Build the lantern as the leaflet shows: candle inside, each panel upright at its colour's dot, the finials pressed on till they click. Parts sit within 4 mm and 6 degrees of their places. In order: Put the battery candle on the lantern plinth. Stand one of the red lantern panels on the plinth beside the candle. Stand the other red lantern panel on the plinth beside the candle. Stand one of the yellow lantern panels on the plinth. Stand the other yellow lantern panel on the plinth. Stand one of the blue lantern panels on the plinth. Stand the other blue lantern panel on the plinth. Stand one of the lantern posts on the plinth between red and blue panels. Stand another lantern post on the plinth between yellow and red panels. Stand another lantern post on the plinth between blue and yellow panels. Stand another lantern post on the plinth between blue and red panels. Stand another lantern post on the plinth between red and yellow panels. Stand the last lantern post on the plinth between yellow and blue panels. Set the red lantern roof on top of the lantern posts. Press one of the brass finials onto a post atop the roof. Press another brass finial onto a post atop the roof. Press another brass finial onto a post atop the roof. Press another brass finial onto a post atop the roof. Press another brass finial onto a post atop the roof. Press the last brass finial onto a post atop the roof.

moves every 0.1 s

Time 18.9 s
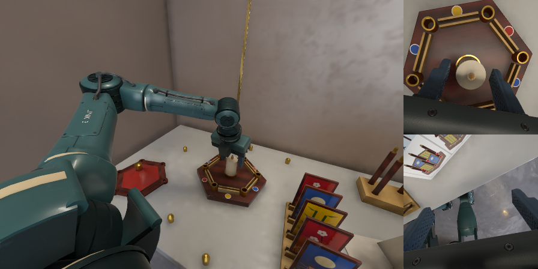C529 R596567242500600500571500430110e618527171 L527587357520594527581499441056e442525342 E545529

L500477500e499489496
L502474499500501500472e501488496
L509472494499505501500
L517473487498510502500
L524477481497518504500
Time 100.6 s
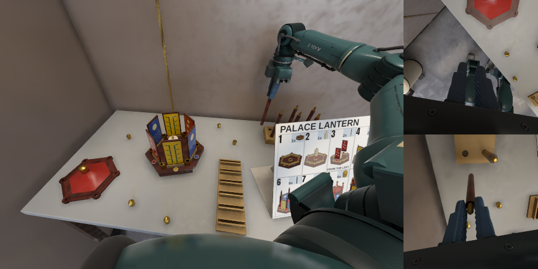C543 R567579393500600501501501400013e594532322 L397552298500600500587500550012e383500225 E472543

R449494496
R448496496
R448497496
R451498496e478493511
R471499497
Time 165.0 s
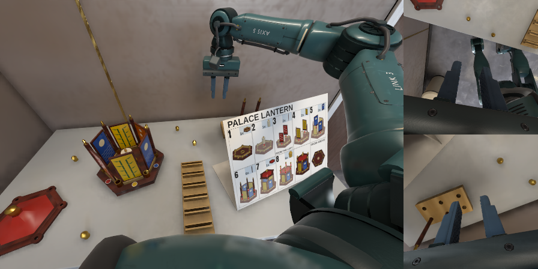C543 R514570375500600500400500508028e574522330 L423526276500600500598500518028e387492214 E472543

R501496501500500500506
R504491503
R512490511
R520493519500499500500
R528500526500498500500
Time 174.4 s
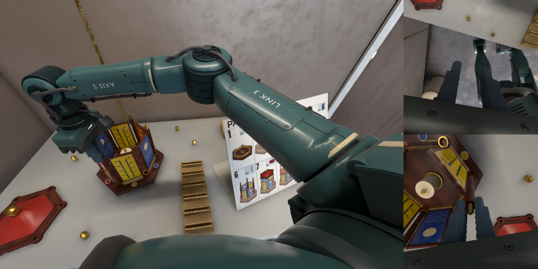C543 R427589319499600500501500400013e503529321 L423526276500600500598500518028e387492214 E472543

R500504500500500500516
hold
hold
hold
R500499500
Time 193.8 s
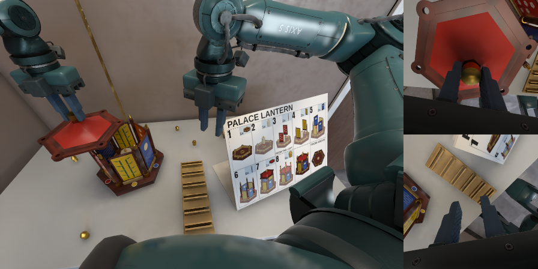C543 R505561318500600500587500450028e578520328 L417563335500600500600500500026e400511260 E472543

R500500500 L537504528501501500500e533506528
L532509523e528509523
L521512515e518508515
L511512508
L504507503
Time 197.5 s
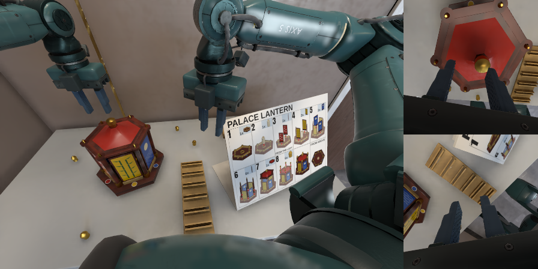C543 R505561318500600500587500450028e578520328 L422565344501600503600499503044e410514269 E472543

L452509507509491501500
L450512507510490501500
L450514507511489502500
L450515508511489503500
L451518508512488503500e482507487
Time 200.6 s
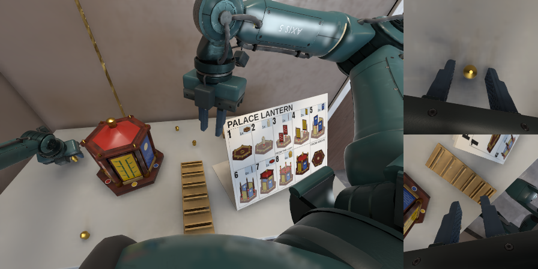C543 R505561318500600500587500450028e579520328 L365629352475587543586500551044e394551262 E472543

L500500500500500500460
L500500500500500500460
L500500500500500500461
hold
hold
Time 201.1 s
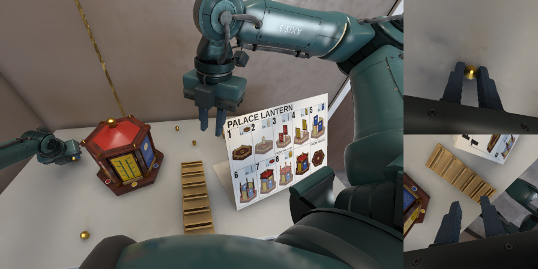C543 R505561318500600500587500450028e579520328 L365629352475587543586500551019e394551262 E472543

hold
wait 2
L500496500
L500490500
L501479499
L503469498e491473493
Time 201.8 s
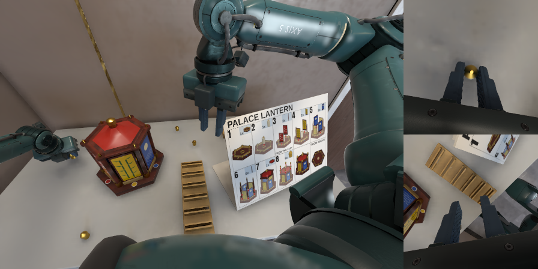C543 R505561318500600500587500450028e579520328 L365623352474587543586500550019e392547260 E472543

L508459496
L514454493
L521453491
L526456489500500499500e493464486
L531460487e496465486
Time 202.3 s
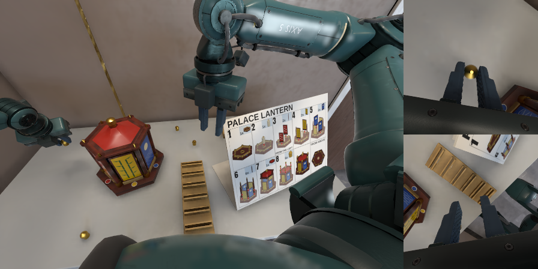C543 R505561318500600500587500450028e578520328 L376599348475586544586499550019e387528254 E472543

L534463485e498468487
L538466484e501471489
L539468484e503473490
L539470484e504475491
L539470484
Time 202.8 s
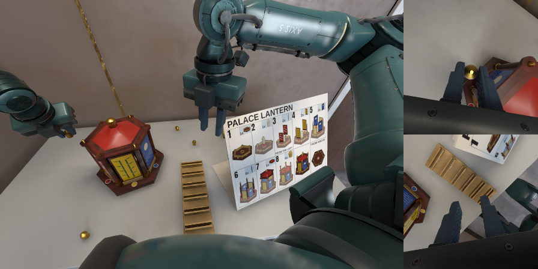C543 R505561318500600500587500450028e578520328 L396581339475586544586499550019e387512247 E472543

L536478486
L531488488
L520501493500500499500
L510510496
L503510498
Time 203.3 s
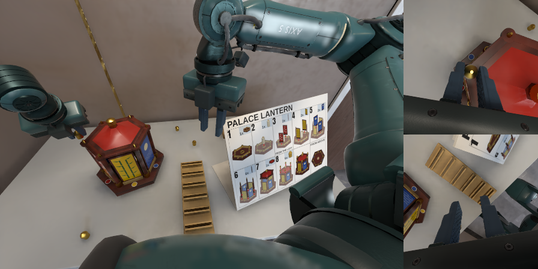C543 R505561318500600500587500450028e579520328 L408579334476587544586499550019e389508246 E472543

hold
hold
hold
L501501501500500501500
L501502501500500503500
L501504500
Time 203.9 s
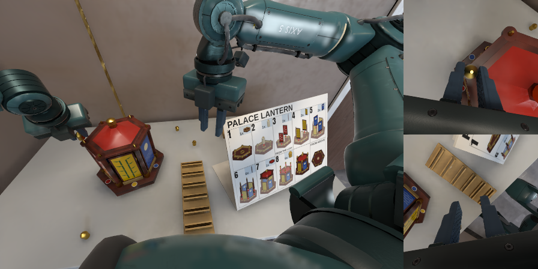C543 R505561318500600500587500450028e579520328 L408580335474586543586501550019e390508247 E472543

L501505499
L500507500e502500502
L500508500
L500508500
L500509500
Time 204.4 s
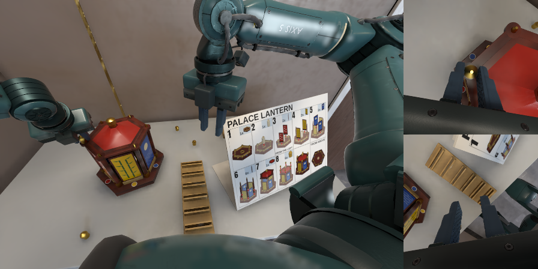C543 R505561318500600500587500450028e578520328 L408583335474586544587501550019e390508249 E472543

L500510500
L500514499
hold
L499513498
hold
hold
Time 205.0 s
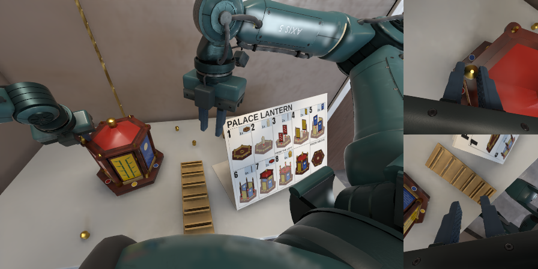C542 R505561318500600500587500450028e578520328 L408584335473585545587501550019e390509249 E472543

L499506499
L499502499
L499499499
L500497499
L500496500
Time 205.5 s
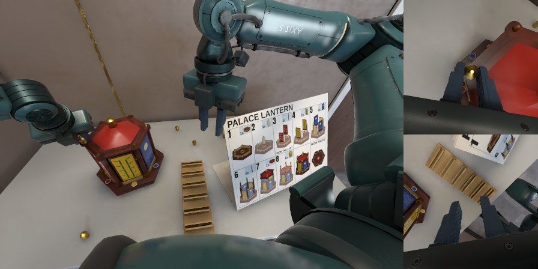C543 R505561318500600500587500450028e579520328 L408584334474586544587501550019e390509248 E472543

hold
hold
hold
hold
L500502500
L500505500
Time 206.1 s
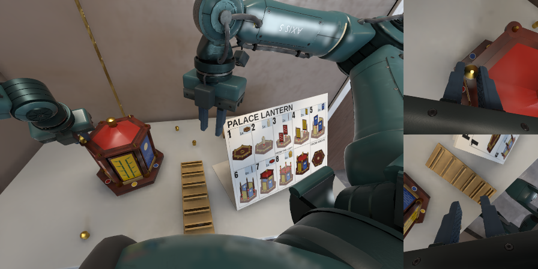C543 R505561318500600500587500450028e578520328 L408584335474586543586501550019e390509249 E472543

hold
L500502499
hold
hold
L499502500499500500515
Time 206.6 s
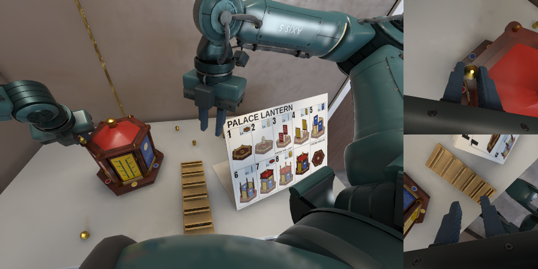C543 R505561318500600500587500450028e578520328 L408584335474586544586501550019e390509249 E472543

hold
hold
hold
L501500500
L501497500
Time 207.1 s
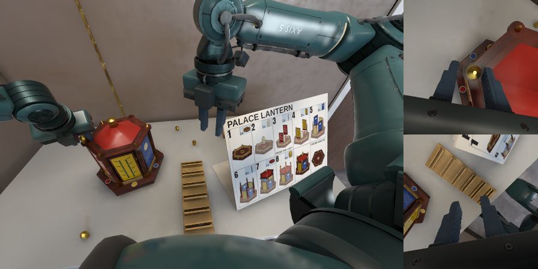C543 R505561318500600500587500450028e579520328 L408584335474586543586501550034e390509249 E472543

L500493500
L500487500e502492497
L500483498500500500508
L501482489499500499500
L503485477497500498500
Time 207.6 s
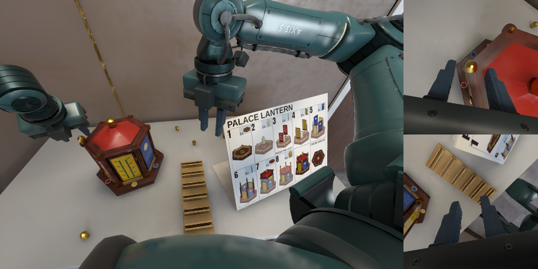C543 R505561318500600500587500450028e578520328 L408577331475587542586501550042e390506246 E472543

L505494464494500496500
L507504454491500495500e488495475
L507512449488499493500e488498476
L508516447487499492500e487503476
L508521449486500492500e487508479
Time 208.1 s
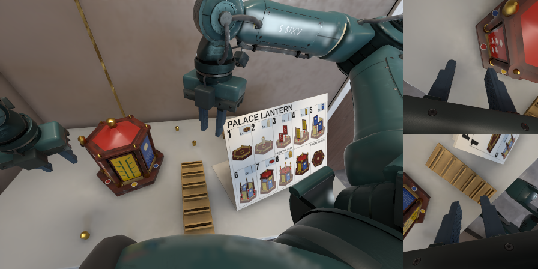C543 R505561318500600500587500450028e579520328 L412581306485596525586500550042e383505233 E472543

L507526451486500492500e488512483
L507533456486500492500e486521489
L506538461487500493500e485529493
L505543469489500494500e488528498
L504546477491500494500e491532503
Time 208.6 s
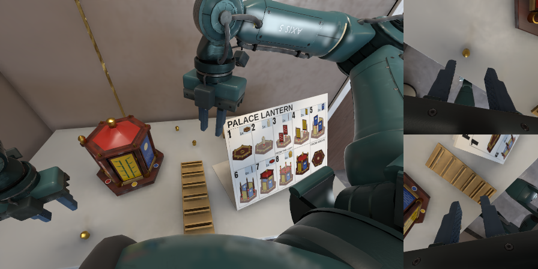C543 R505561318500600500587500450028e579520328 L416601285498600503587500550042e376516227 E472543

L503545486494500496500e493531506
L501541492e496526507
L501531496e497521504
L501520499e497519501
L500510500
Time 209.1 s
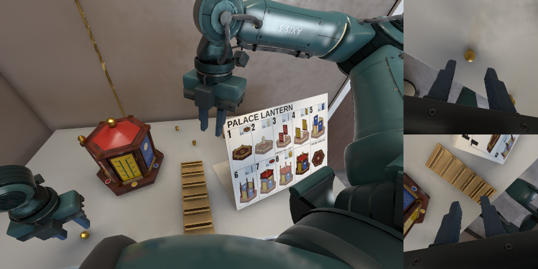C543 R505561318500600500587500450028e579520328 L416618282500600499586500550042e374530230 E472543

hold
hold
hold
L499506501
L499514501
L499521500
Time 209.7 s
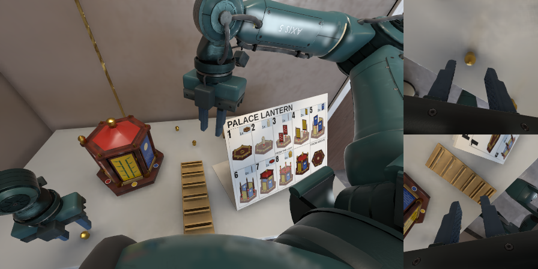C543 R505561318500600500587500450028e579520328 L416621282500600500586500550042e374532230 E472543

L499524500
L500519500
L500510500
L500505500
L500504500
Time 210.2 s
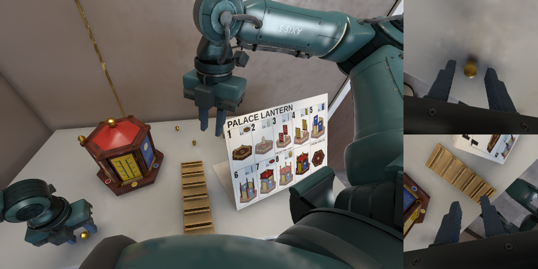C543 R505561318500600500587500450028e578520328 L416629282500600499586500550042e374536233 E472543

hold
hold
L500500500500500500460
L500500500500500500460
L500500500500500500463
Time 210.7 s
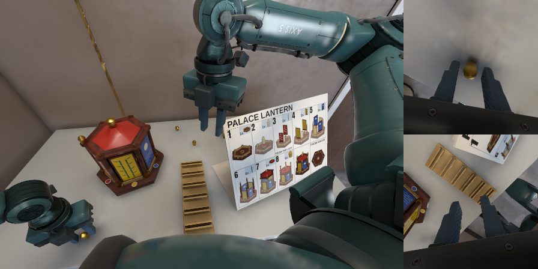C543 R505561318500600500587500450028e579520328 L416630282500600500586500550028e374537233 E472543

hold
hold
hold
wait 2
L500496500
L500490500
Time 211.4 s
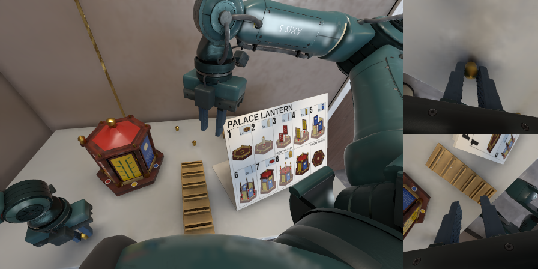C543 R505561318500600500587500450028e579520328 L416629282500600500586500550019e374537232 E472543

L500478502
L501467504e499481494
L503457509e502477498
L505451515e504476502
L507451521e507477508
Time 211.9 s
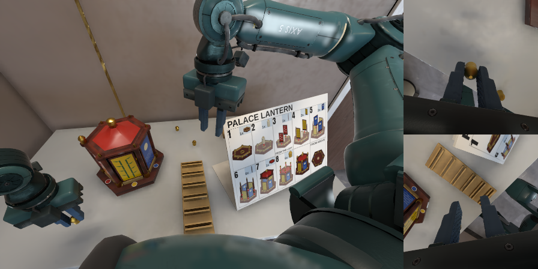C543 R505561318500600500587500450028e579520328 L417608287500600500586500550019e375527231 E472543

L508453527
L510456532
L512459536
L513462539
L513465540
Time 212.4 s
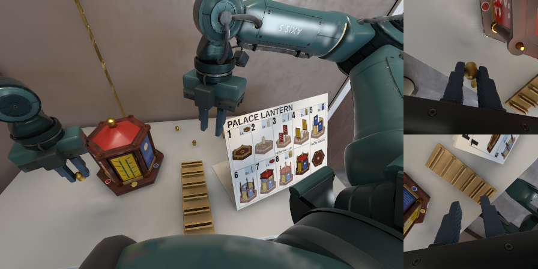C543 R505561318500600500587500450028e578520328 L423585306501600499586500550019e382518242 E472543

L512471539501500500500e523487528
L511479535
L508492525
L505503515
L502506507
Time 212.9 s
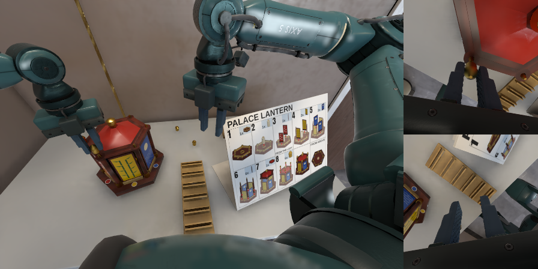C543 R505561318500600500587500450028e578520328 L428578319501600500586499550019e392515254 E472543

hold
L500500500
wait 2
L499502500
L499505500499500500500
L499506500
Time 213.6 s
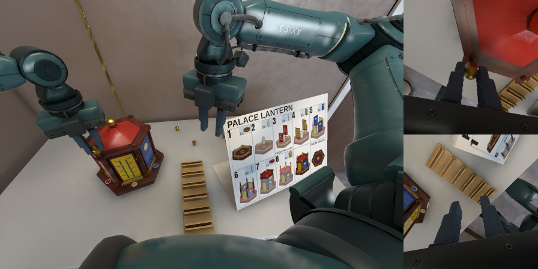C543 R505561318500600500587500450028e579520328 L428580320501600500586500550019e392516255 E472543

L500506500
L500507500
L500508500
L500509500
L500509500
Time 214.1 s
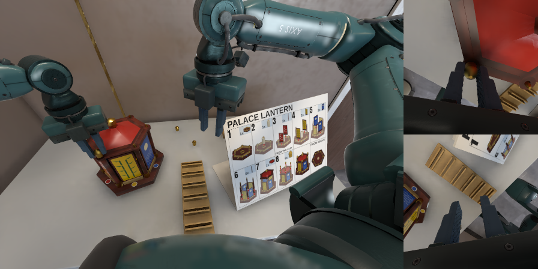C543 R505561318500600500587500450028e579520328 L428584320501600499586500550019e392518255 E472543

L500510500
L500513499
L500513499
hold
L499510499
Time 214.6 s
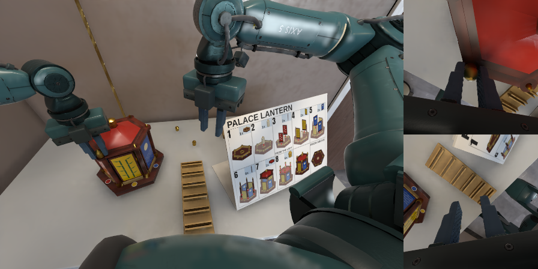C542 R505561318500600500587500450028e578520328 L428585321501600500586499550019e391518256 E472543

hold
L499509499
L499506499
L499502499
L500499499
L500497499
L500496499
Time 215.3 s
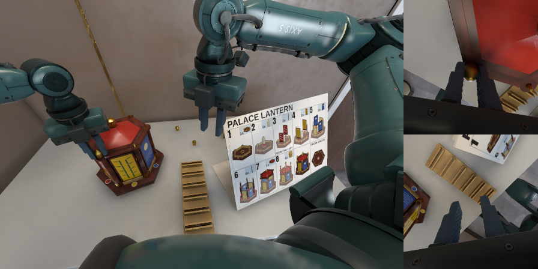C543 R505561318500600500587500450028e579520328 L428585320501600500586499550019e391518255 E472543

hold
hold
hold
L500502500
L500505500
Le502498501
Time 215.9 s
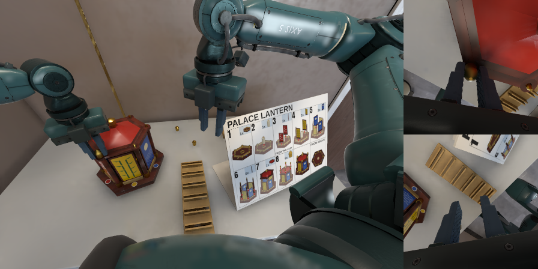C543 R505561318500600500587500450028e578520328 L428585320501600500586499550019e391519255 E472543

hold
hold
hold
L500502500500500500516
hold
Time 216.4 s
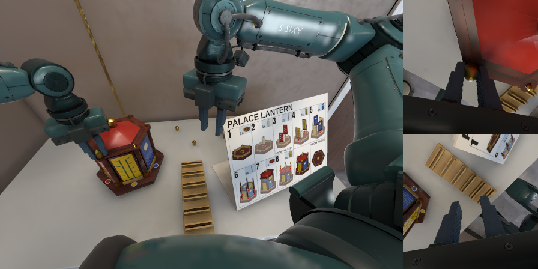C543 R505561318500600500587500450028e578520328 L428585320501600500586500550023e392517256 E472543

hold
hold
hold
hold
L500498500
L500495500
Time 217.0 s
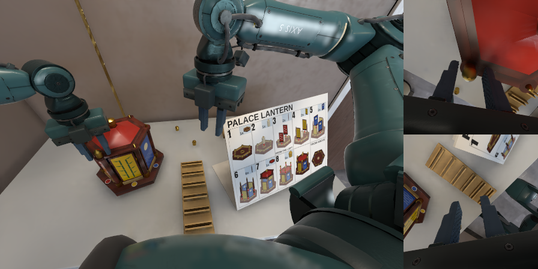C543 R505561318500600500587500450028e579520328 L428585320501600499586500550035e392517256 E472543

L499490500
L499485500
L503484495500499500508
L508488486500498500500
L513498475500495501500
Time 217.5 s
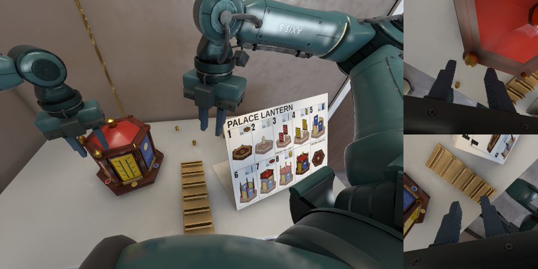C543 R505561318500600500587500450028e578520328 L429578317501600500586500552043e391514253 E472543

L517511466500491501500e492494487
L520522460500487500500e492497488
L521527459500485500500e493500491
L521530460500484500500e495503495
L521532461500483500500e497504499
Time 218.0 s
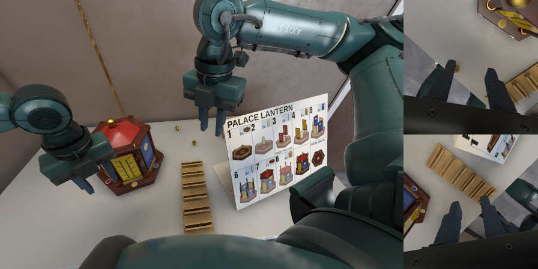C543 R505561318500600500587500450028e579520328 L440590297500600500571500570043e388513248 E472543

L520534462500484500500e500507504
L519537465500485500500e502511509
L516539470500486500500e503514512
L512541476500490500500e505518515
L508536484500494499500e505519513
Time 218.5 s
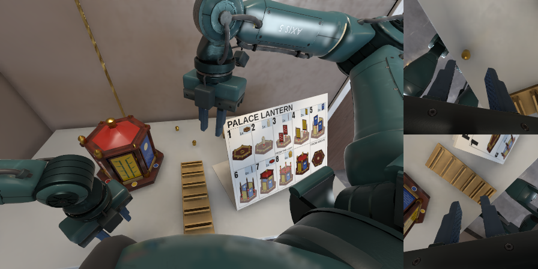C543 R505561318500600500587500450028e579520328 L449610280499600500551500586043e389520253 E472543

L504526492
L502516497
hold
hold
hold
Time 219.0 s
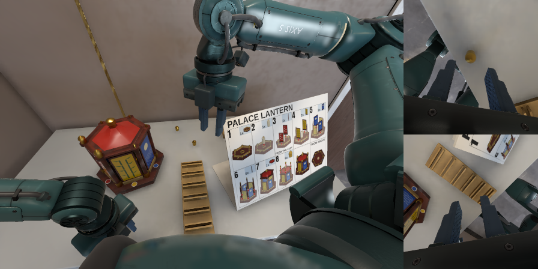C543 R505561318500600500587500450028e578520328 L451618278500600500549500587043e390525256 E472543

L499500500
L499501500
L500507500
L500514500
L500520500
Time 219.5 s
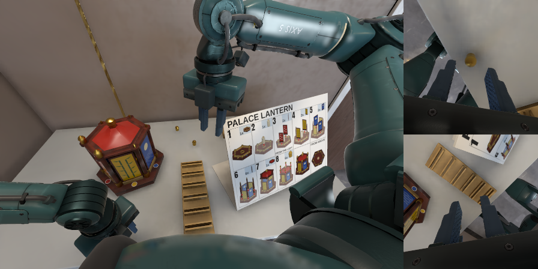C543 R505561318500600500587500450028e578520328 L450622278500600500549500587043e390527257 E472543

L500523500
L500518500
L500511500
L500506501
L500504500
